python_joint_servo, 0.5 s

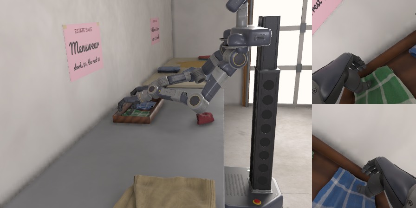R joints 23 50 -71 66 -10 -45 67, 711 -117 804, 47 -3 -88, 88 -5 47, 38, tips 15 20 124, 21 74 126, 4 74 125, -13 74 122, -27 77 110. L joints 18 45 -56 62 -6 -36 47, 724 107 805, 47 -3 -88, -88 6 -47, 39, tips 15 -20 124, 21 -74 125, 4 -74 125, -13 -74 122, -28 -76 109. Torso joints 513. Base. Camera 228 1703 1357, 18 -94 -30, -98 -17 -5
right.servo_j([0.396, 0.867, -1.244, 1.149, -0.179, -0.786, 1.166])
right.gripper.move(0.038)
right.move_thumb(0.015, 0.020, 0.124)
right.move_index(0.021, 0.074, 0.126)
right.move_middle(0.004, 0.074, 0.125)
right.move_ring(-0.013, 0.074, 0.122)
right.move_little(-0.027, 0.077, 0.110)
left.servo_j([0.315, 0.782, -0.969, 1.089, -0.110, -0.626, 0.819])
left.gripper.move(0.039)
left.move_thumb(0.015, -0.020, 0.124)
left.move_index(0.021, -0.074, 0.125)
left.move_middle(0.004, -0.074, 0.125)
left.move_ring(-0.013, -0.074, 0.122)
left.move_little(-0.028, -0.076, 0.109)
torso.move(0.513)
base.move(0.000, 0.000, 0.000)

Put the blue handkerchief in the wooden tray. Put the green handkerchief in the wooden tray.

right.servo_j([0.402, 0.846, -1.244, 1.157, -0.247, -0.769, 1.202])
right.gripper.move(0.043)
right.move_thumb(0.015, 0.018, 0.124)
right.move_index(0.021, 0.075, 0.126)
right.move_middle(0.004, 0.076, 0.125)
right.move_ring(-0.013, 0.077, 0.122)
right.move_little(-0.027, 0.079, 0.109)
left.servo_j([0.314, 0.763, -0.957, 1.092, -0.165, -0.599, 0.851])
left.gripper.move(0.042)
left.move_thumb(0.015, -0.018, 0.124)
left.move_index(0.021, -0.076, 0.125)
left.move_middle(0.004, -0.076, 0.125)
left.move_ring(-0.013, -0.076, 0.122)
left.move_little(-0.028, -0.078, 0.109)
